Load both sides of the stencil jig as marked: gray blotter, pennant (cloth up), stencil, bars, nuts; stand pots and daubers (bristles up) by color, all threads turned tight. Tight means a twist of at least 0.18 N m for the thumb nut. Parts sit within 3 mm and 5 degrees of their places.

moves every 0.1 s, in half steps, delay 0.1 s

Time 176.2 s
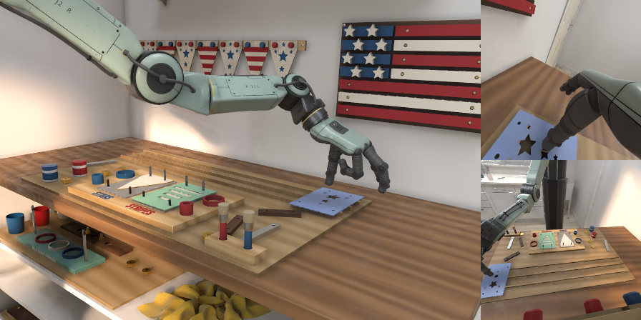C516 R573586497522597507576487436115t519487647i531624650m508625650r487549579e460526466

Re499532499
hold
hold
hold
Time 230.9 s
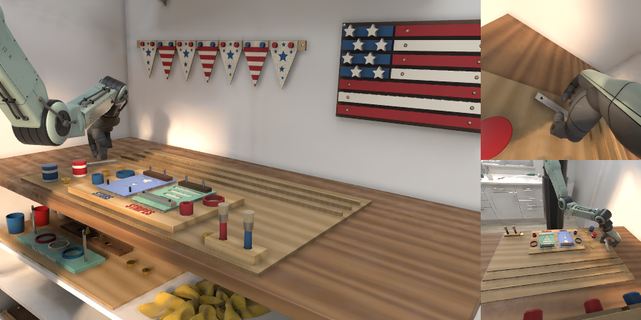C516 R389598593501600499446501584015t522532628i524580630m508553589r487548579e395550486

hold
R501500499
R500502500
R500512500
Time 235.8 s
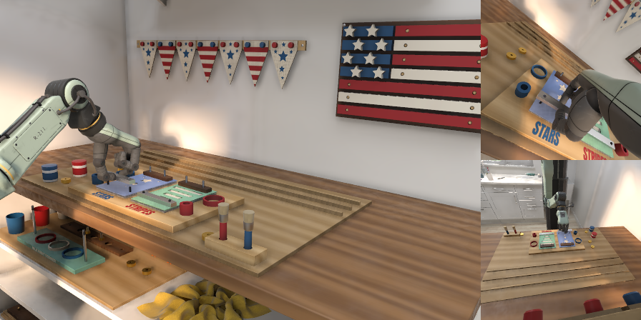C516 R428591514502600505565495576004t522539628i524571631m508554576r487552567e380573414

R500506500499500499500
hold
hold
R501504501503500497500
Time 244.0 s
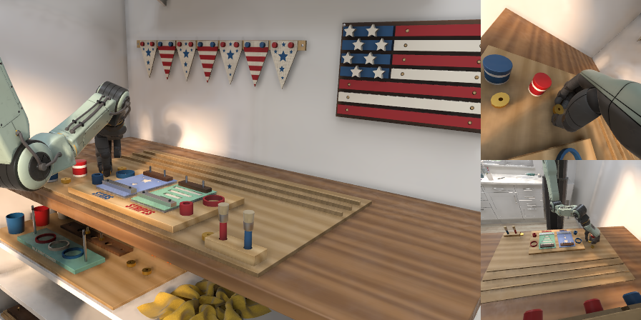C516 R404598564499600502464498593022t520536648i530577650m508577650r487548579e395566457

Rt501509498i500495499r500500496
Rm500495499r500500496
Ri499496499r500500497
R500496500t500508498r500500497
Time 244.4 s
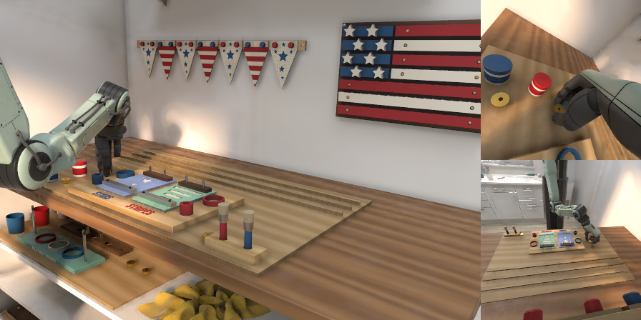C516 R404598564499600502464498593018t520538648i531575650m508575650r487548574e395566457

R500494500i499496499r500501497
R500488500m500495498r500501497
R500482500r500501497
R500478500
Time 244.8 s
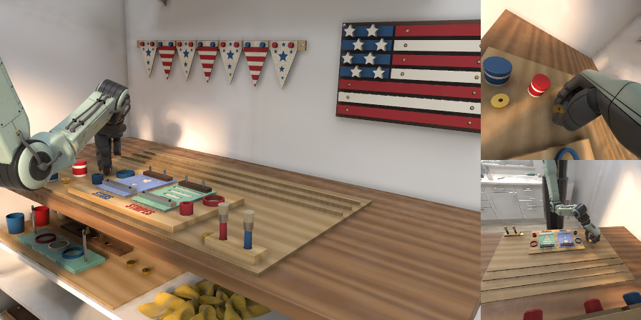C516 R404595564500600503464497593018t520538648i530575650m508574649r487549570e395566458

R500478500t501509498r500501498
R500486500
hold
Rr500501499
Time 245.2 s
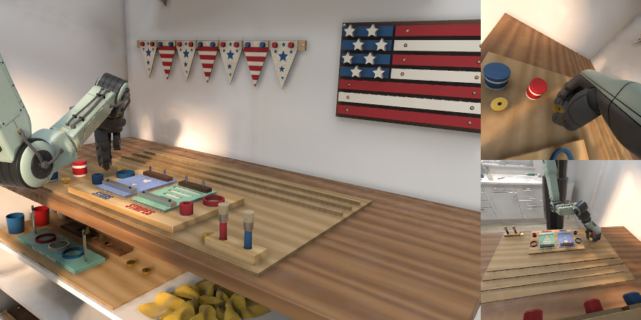C516 R404592564499600503464497593018t520538648i530575650m509575649r487551568e396566459

hold
R500498500
R500492500
R500482500e500482500
R500470500e500466500
R500458500e500458500
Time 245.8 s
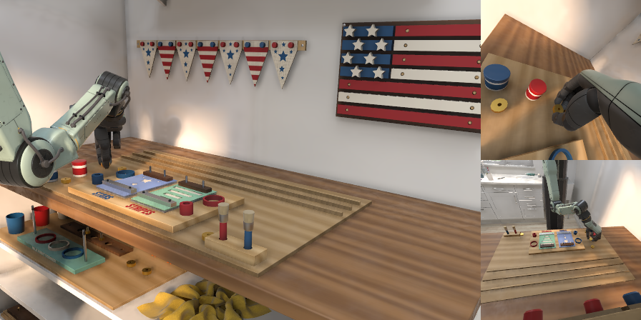C516 R404589564499600503464497593018t520538648i530575650m509575649r487551567e396562459

R500450497e500458503
R501448499e501458504
R500458500e501460501
R500462500e500460500
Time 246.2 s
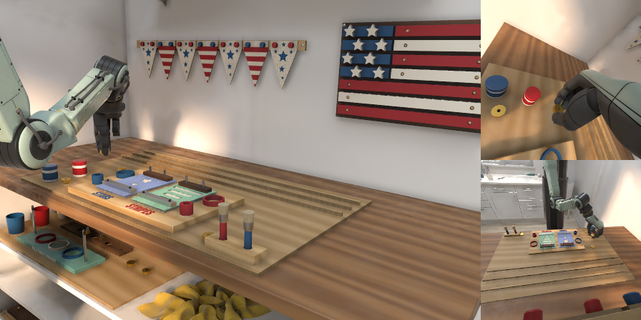C516 R404579564500600502464498593018t520538648i530575650m509574649r487551567e396553459

R500460500e500458500
R500454500e501458501
R500458500e500460500
R500462500e500460500
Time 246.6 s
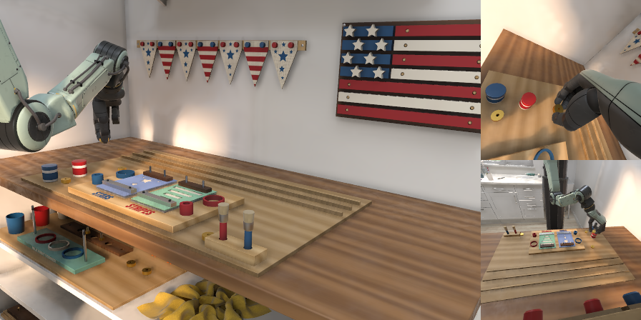C516 R404570564499600503464497593018t520538648i530575650m509575649r487551567e396544459

R500460500e500460500
R500460500e500460500
R500462500e500460500
R500462500e500460500
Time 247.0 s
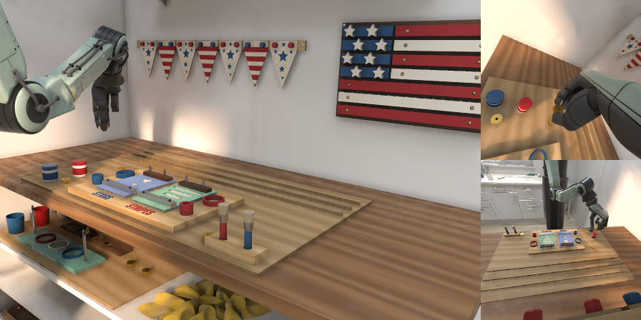C516 R404561564499600502464497593018t520538648i530575650m509575649r487551567e396535459

R500460500e500460500
R500464500e499460499
R500476500e499464496
R500490500
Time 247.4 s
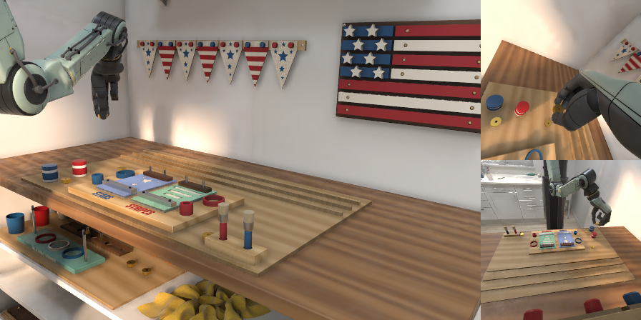C516 R404553564500600503464497593018t520538648i530575650m509575649r487551567e396526459

hold
hold
hold
hold
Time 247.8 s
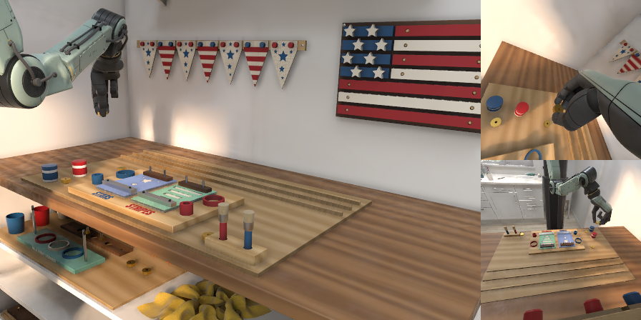C516 R404553564499600502464498593018t520538648i530575650m509574649r487551567e396526459

R520510486500488500500
R542522474500474500500
R559532465499462501500
R567538459499456501500
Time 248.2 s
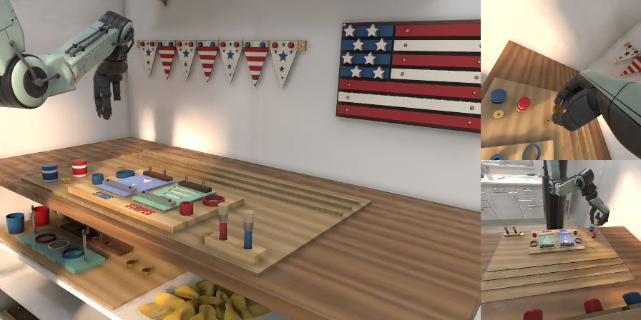C516 R410556560499600502452498588018t520538648i530575650m509575649r487551567e400525459

R571542458500452500500
R571542458500452500500
R573540456500452500500
R571540455500452500500
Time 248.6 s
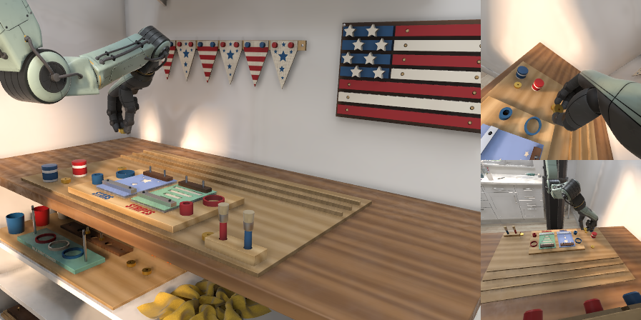C516 R426565551498600502424497565018t520538648i530575650m509574649r487551567e410522462

R573542456500452500500
R573542456499450499500
R569540458499452499500
R566536461499456499500
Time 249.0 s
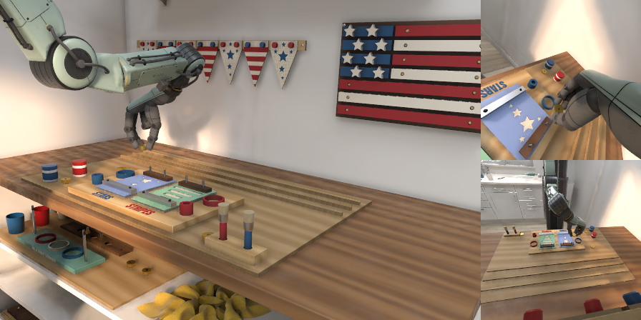C516 R442575541497600502405497532018t520538648i530575650m509574649r487551567e422514469

R557530466499462499500
R545526474499470499500
R527518484500482497500
R507508496
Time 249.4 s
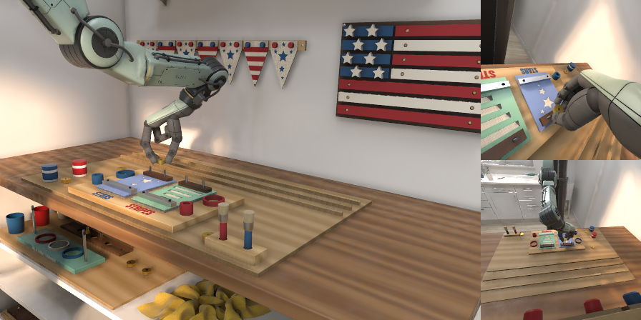C516 R453582534496600500400496507018t520538648i530575650m509574649r487551567e431505475

R499504499
R497504500499500499500
hold
hold
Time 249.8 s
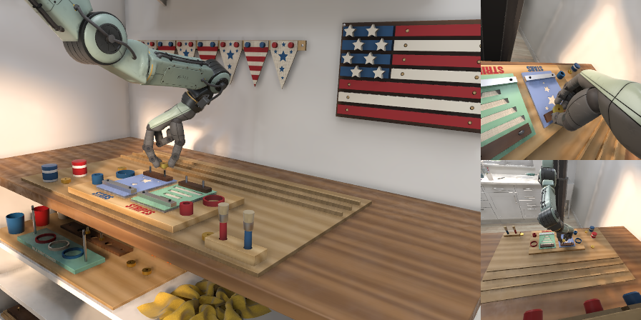C516 R453583534497600500400497506018t520538648i530575650m509574649r487551567e431505475

hold
hold
hold
hold
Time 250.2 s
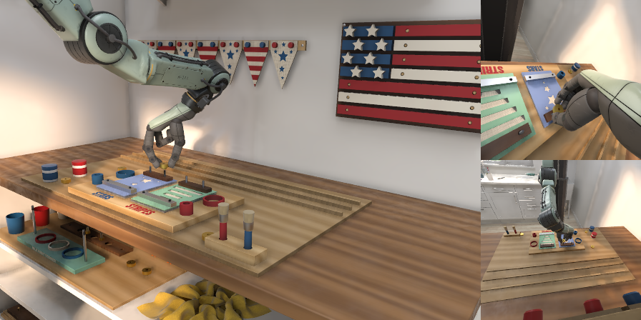C516 R453583534498600500400498506018t520538648i530575650m509574649r487551567e431505475

R501502501501498501500
R501504504
R501504504
hold
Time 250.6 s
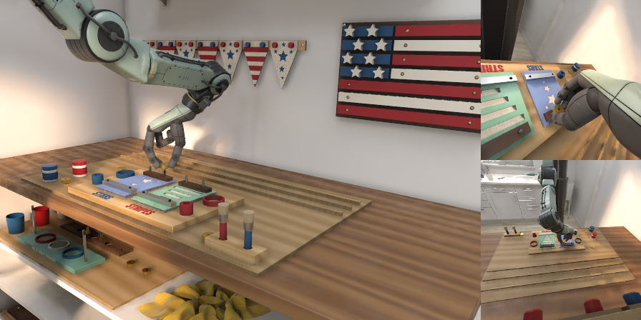C516 R453584535497600501400497505018t520538648i530575650m509574649r487551567e431504476

R500502500
R500504500
R500508500
R501512499
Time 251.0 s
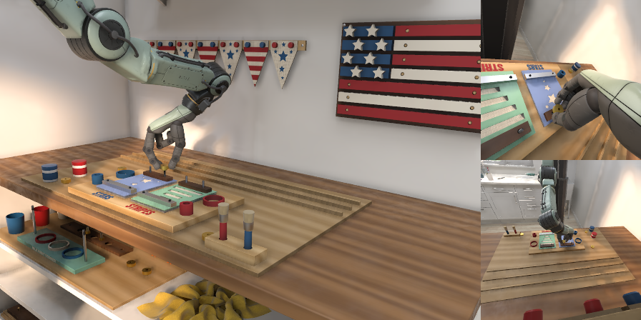C516 R453585535497600501400497505018t520538648i530575650m509574649r487551567e432503476

R501516499
R500514500
R500508500
hold
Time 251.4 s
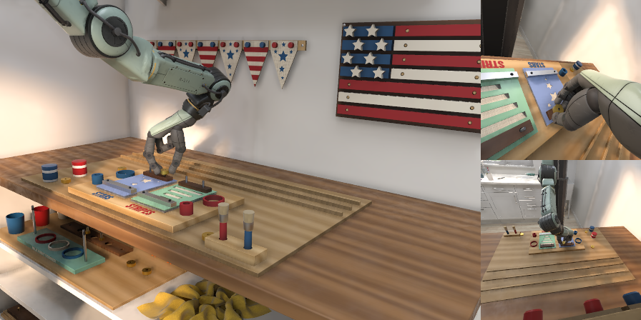C516 R453588535497600501400497505018t520538648i530575650m509575649r487551567e433502478

hold
R499500499500526500500t500511497m499494498
R500500500500552500500t500513496i500494498m499493497
R500500497500564500500t501514496
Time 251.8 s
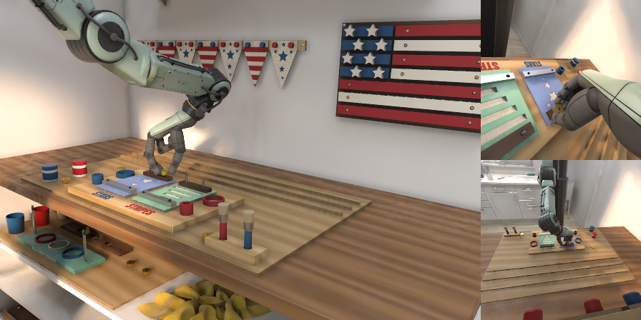C516 R454588535497600501403497524017t520538648i531575650m508574649r487551567e430508471

R499500499500568500500t501514496
R499500499500572500500m500493498
R499500499501574501500
R499500499501576501500
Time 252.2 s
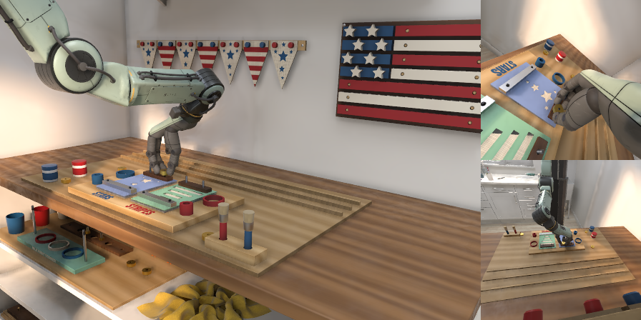C516 R453588534498600502429497570016t519539648i532574649m508574650r487551567e419521456

R499500499500580500500
R497500500501578499500
R497500500501572499500
R499500501500570500500
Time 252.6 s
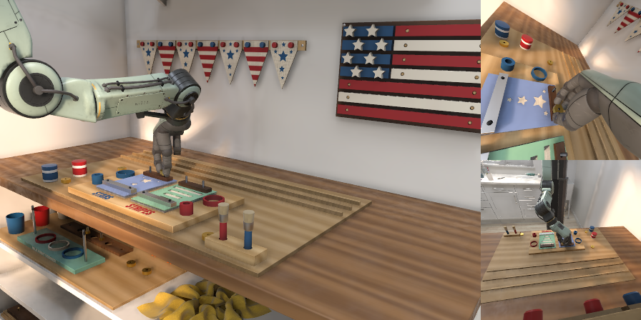C516 R453588534499600503479497598016t519539648i532574649m508574650r487551567e405529443

R499500501500566500500
R499500501500560497500
R499500501500554497500t503514496i498494499
R499500501500552497500
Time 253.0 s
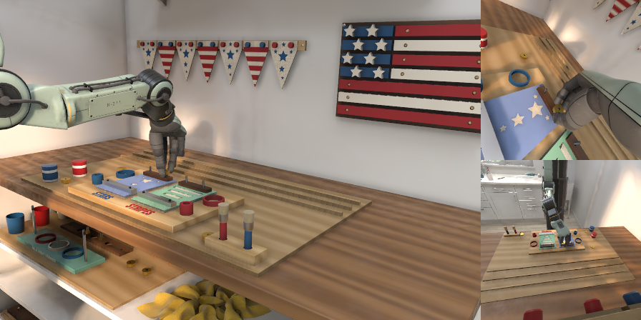C516 R453588534500600503525497597016t519539648i531574649m508574650r487551567e395532436

R499500501499552499500
R499500501500552500500
R500502503500550500500
R500500503499550499500
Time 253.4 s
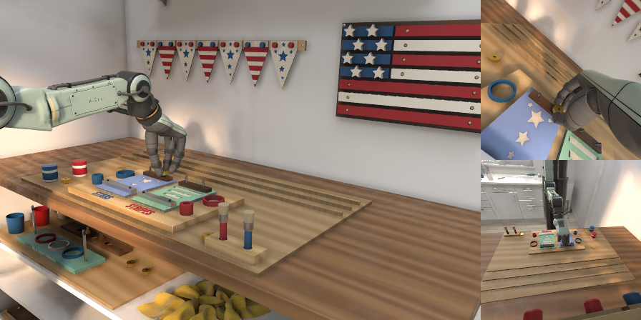C516 R453588534501600503560497580017t520538648i531574650m508573650r487551567e391532433

R499500501499550499500
R500502503499552499500
R500500503499554499500
R500500503499556499500
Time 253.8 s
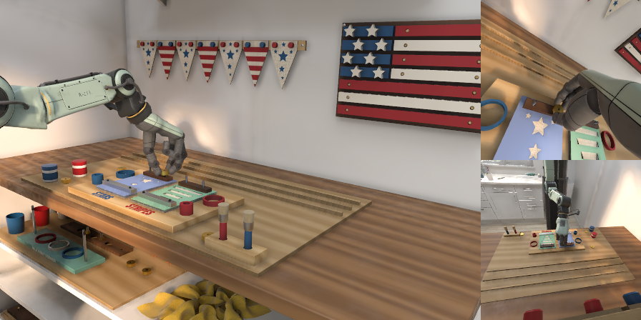C516 R453588534502600503586497550017t520538648i531574650m508573650r487551567e390532436

R500500503497560500500
R500500503497566500500
R500502503497570500500
R501500501497572500500
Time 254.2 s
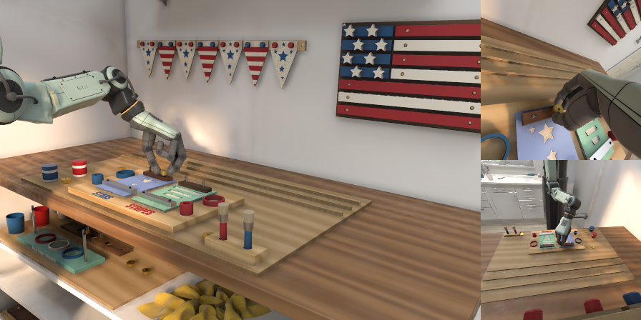C516 R453588535502600502600497503016t520538648i531574650m508573650r487551567e392530447

R503500503497578500500
R503502503497582500500
R503500503496582501500
R503500503496580501500
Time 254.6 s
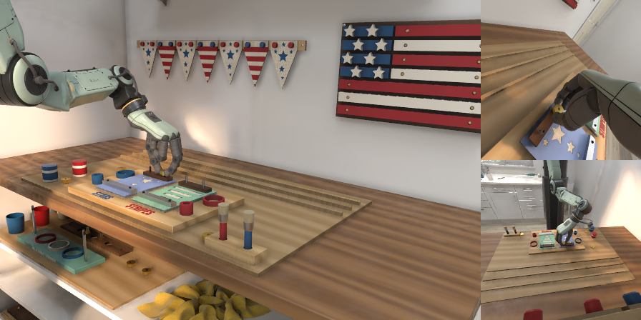C516 R453588535503600500584498446016t520538648i531574650m508573650r487551567e397523466

R503500503497576503500
R503500500499570501500
R503500500499562501500
R503500500497558503500
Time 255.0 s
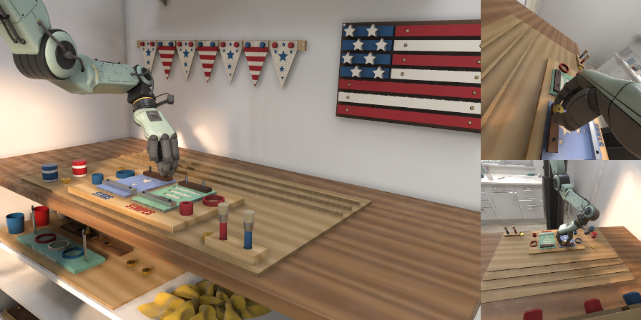C516 R453588535502600499546498411016t519538648i531574650m508573650r487551567e405511483

R503500500497548503500t501507498i499497499m500497499
R503498500499530501500t499500500i500499500m500499500
R501498499499514501500t500499500i500501500m500501500
hold
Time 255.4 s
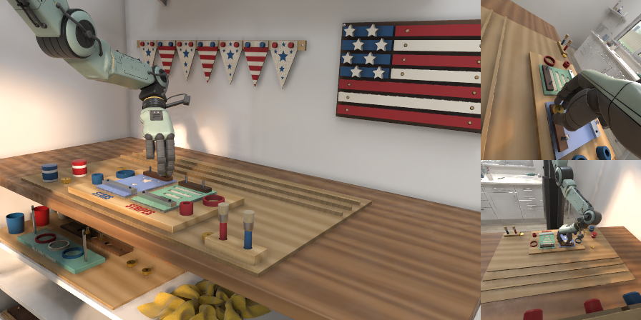C516 R453588535501600497522497402019t518536648i531575650m508574650r487551567e411502491

Rt501500500i500502500m500501500
Rt501500500m500501500
Rt501496500i500505500m500505500
Ri500504500
R500500500r500499501
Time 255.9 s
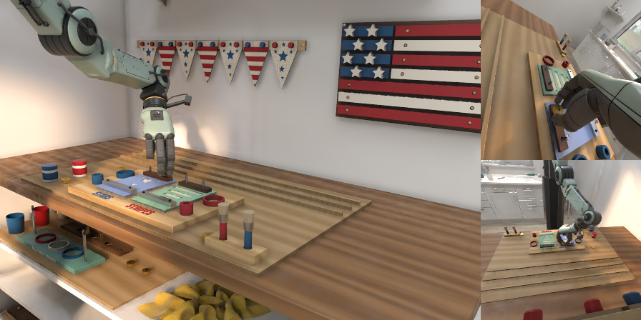C516 R453588535500600497522497402027t519533649i531580650m508579650r487551567e411502491

R500500500500498500500r500498506
R499500501500480500500r500497508
R499500501500456500500r500498508
R497500500501446499500r500500506
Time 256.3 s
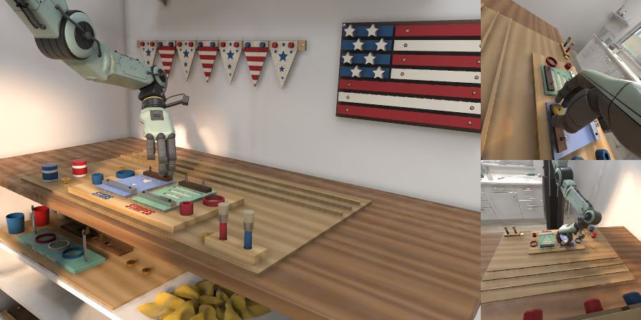C516 R453588535501600497538497407029t519532648i531580650m508580650r487548575e408507487

R497500497501442499500
R497500497501434499500r500500502
R500500497501428499500
R499502499501424499500r500500501
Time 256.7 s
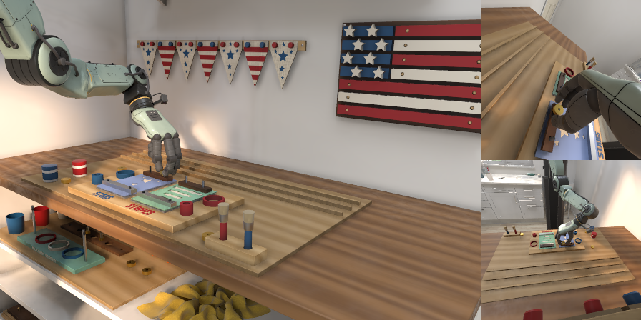C516 R453588535502600499577498436029t519532648i531580650m508580650r487548579e399520471

R499502499501420499500
R500500497500416497500
R500500497501418499500
R501502499501424499500
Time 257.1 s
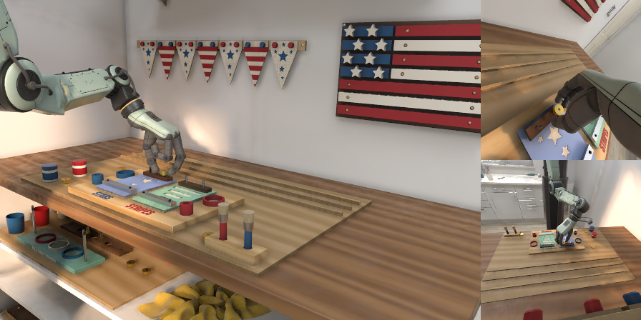C516 R452588535503600500600497493029t519532648i531580650m508580650r487549580e393529451

R501502499501428499500
R500500500501434501500
R500500500501440501500
R500502500503442500500
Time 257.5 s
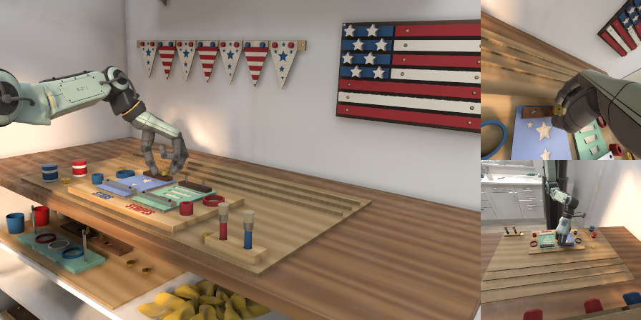C516 R453587535503600500590497543029t519532648i531580650m508580650r487549580e391532438

R501502499503444500500
R501500499501448501500
R501500501501450501500
R501502501501450501500
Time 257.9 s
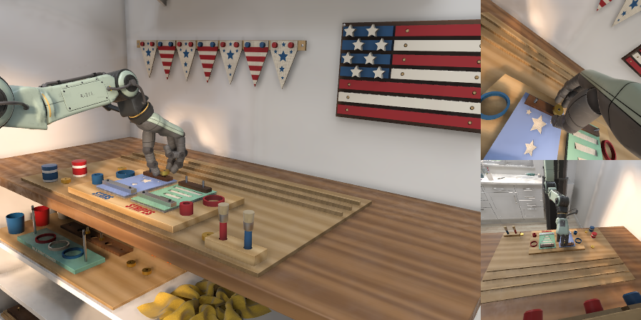C516 R453588535502600502566497575029t519532648i531580650m508580650r487549580e391532434

R501502499500450500500
R501500499500450500500
R501500499501450501500
R503500500501448501500
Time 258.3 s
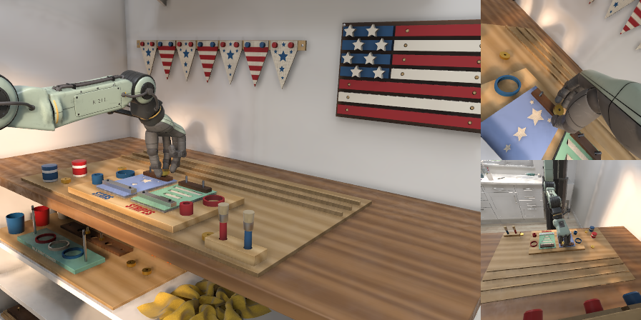C516 R453588534501600503533497594029t519532648i531580650m508580650r487549580e394532435

R503500500500446500500
R501500499500444500500
R501500499500438500500
R501500501500434500500
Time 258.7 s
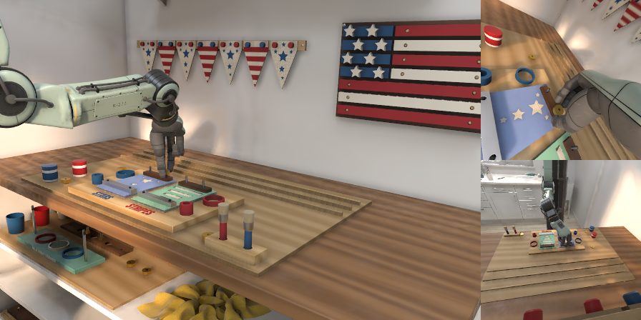C516 R453588534500600504490496599029t519532648i531580650m508580650r487549580e401530441

R501500501499430501500
R503500500499424501500
R503500500500420500500
R501500501499420499500
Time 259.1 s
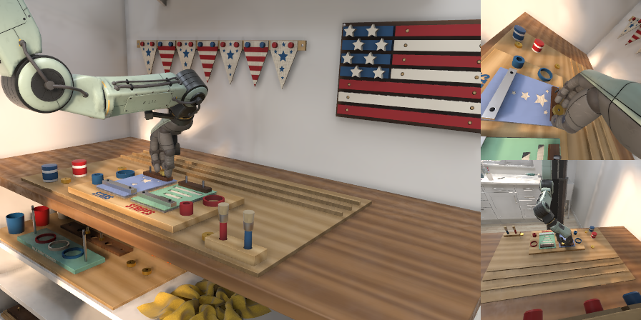C516 R453588535499600504438496578029t519532648i531580650m508580650r487549580e415524452

R501498501497422500500
R500498500497426500500t500501500i500498500m500498500
R500500500497434500500t500504500i500494500m500495500
R500500500497442500500m500495500
